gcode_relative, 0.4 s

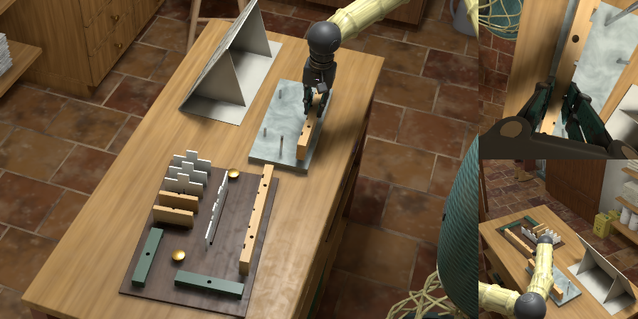R 582 -318 96, 1 -1 -100, 100 2 1, 23. Camera 345 1178 1415, 20 -67 -72, -95 -31 2

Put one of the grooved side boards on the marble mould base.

G91 G1 X0.1 Y-0.2 Z-10.9 A0.0 B0.0 C0.0 S11.4
